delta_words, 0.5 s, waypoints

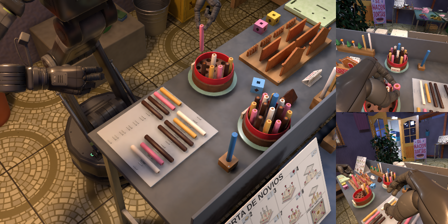R -215 775 749, 47 61 64, 88 -28 -37, 24, tips 15 27 124, 23 66 126, 7 66 125, -10 40 66, -21 39 60. L 121 844 1036, -23 78 -59, -93 0 36, 4, tips 15 -30 124, 16 -54 125, 6 -45 63, -10 -43 56, -21 -40 52. Base. Camera 1932, 0 79 62, 100 0 0

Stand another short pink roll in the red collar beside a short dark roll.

Rt500500500i500500500m500499500l500500500 L right 6 down 100 tipaway 2 tipleft 4 close 4t500490497i502510496m500500500r500500499l501500500 B500500500
